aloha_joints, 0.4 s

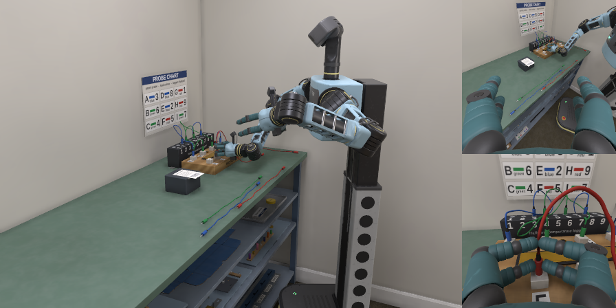R joints 55 52 -105 101 -31 -91 -145, 542 -339 99, 86 -50 -5, -50 -87 -1, 0, tips 19 -8 107, 19 7 107, -19 11 108, -19 -12 108. L joints 139 106 -111 82 -37 103 -160, 361 462 392, 31 -86 -40, -94 -34 0, 112, tips 19 66 131, 19 -66 131, -19 -66 131, -19 66 131. Torso joints 773. Base. Camera 442 1759 685, 1 -96 -28, -100 -1 0
[2.421, 1.844, -1.944, 1.430, -0.648, 1.803, -2.795, 1.00, 0.019, 0.066, 0.131, 0.019, -0.066, 0.131, -0.019, -0.066, 0.131, -0.019, 0.066, 0.131, 0.960, 0.907, -1.829, 1.767, -0.534, -1.591, -2.528, 0.00, 0.019, -0.008, 0.107, 0.019, 0.007, 0.107, -0.019, 0.011, 0.108, -0.019, -0.012, 0.108, 0.773, 0.000, 0.000, 0.000]

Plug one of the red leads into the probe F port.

[2.421, 1.845, -1.944, 1.430, -0.648, 1.803, -2.795, 1.00, 0.019, 0.066, 0.131, 0.019, -0.066, 0.131, -0.019, -0.066, 0.131, -0.019, 0.066, 0.131, 0.958, 0.903, -1.830, 1.757, -0.541, -1.592, -2.521, 0.20, 0.019, -0.020, 0.109, 0.019, 0.019, 0.109, -0.019, 0.019, 0.109, -0.019, -0.019, 0.109, 0.773, 0.000, 0.000, 0.000]
